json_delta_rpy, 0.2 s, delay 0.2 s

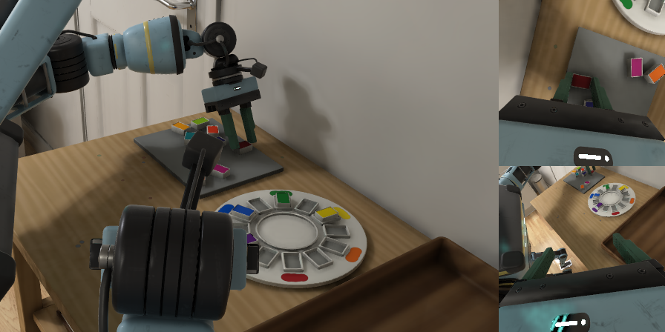R 388 -204 1088, 14 79 -60, 98 -19 -2, 110. L 637 437 854, 19 -40 -90, -90 -43 0, 35. Base. Camera 304 -690 1474, 26 83 -50, 96 -26 6

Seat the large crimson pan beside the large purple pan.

{"left": {"position": {"x": 0.2, "y": -0.9, "z": 10.8}, "grip": 0.27}}
